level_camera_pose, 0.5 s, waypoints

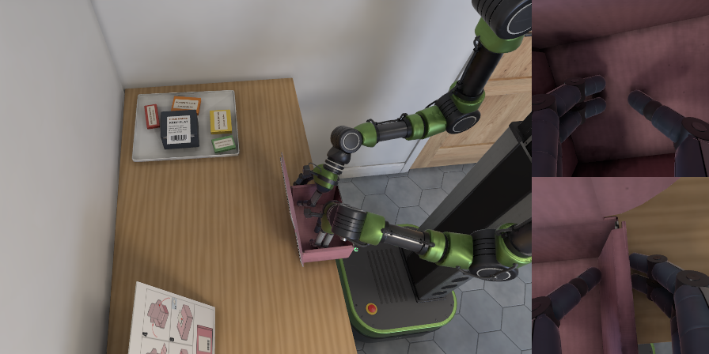R 152 1090 611, -57 82 -7, -12 0 99, 25, tips 0 -27 145, 12 16 147, -12 15 147. L 201 1105 482, -23 97 -4, 14 7 99, 21, tips 0 16 142, 12 -23 147, -12 -21 144. Base. Camera 1123, 4 85 53, 100 -4 0
R538772403443582493488500599025t500500500i500500500m500500500 L550776370477597496514507599021t500500500i500500500m500500500 B500500500

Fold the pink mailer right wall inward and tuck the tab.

R538773403443582493488500599000t500525491i500486493m500485493 L551779370478597497514506599030t500507503m500499503
